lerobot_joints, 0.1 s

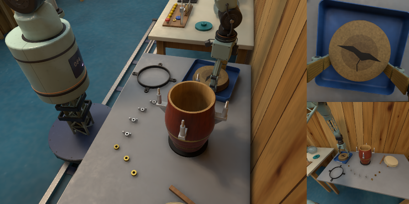R joints -3 60 96 -1 24 23, 845 35 707, 0 0 -100, 34 94 -1, 163. Torso joints 143. Base. Camera 678 -871 1470, -13 68 -72, 99 13 -7
{"j1.pos": -2.6, "j2.pos": 60.0, "j3.pos": 96.1, "j4.pos": -0.6, "j5.pos": 24.0, "j6.pos": 22.8, "grip.pos": 93, "t1.pos": 143.3, "forward.pos": 0.0, "left.pos": 0.0, "turn_left.pos": 0.0}

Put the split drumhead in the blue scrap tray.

{"j1.pos": -2.6, "j2.pos": 60.3, "j3.pos": 96.2, "j4.pos": -0.6, "j5.pos": 23.5, "j6.pos": 22.8, "grip.pos": 85, "t1.pos": 143.4, "forward.pos": 0.0, "left.pos": 0.1, "turn_left.pos": 0.0}
